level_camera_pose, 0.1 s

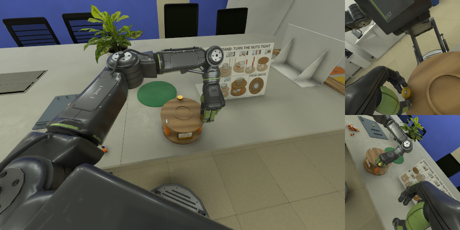R 436 165 191, 1 100 -3, -63 2 77, 36, tips 15 21 125, 23 72 125, 6 73 125, -10 40 66, -22 39 60. L 136 382 311, 1 100 -2, -10 2 99, 24, tips 19 -28 125, 24 -71 126, 6 -64 125, -10 -43 56, -22 -42 50. Base. Head 20 50. Camera 510, 0 77 64, 100 0 0
R609541298501600497437502577036t500500500i500500500m500500500r500500500l500500500 L534595328501600498490502599024t500500500i500500500m500500500r500500500l500500500 B500500500 E500500

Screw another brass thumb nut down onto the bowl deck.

R609541298501600497437503577036r500500499 L534595328501600498490502599040t497508500i500496500m500490500r500502506l501502505
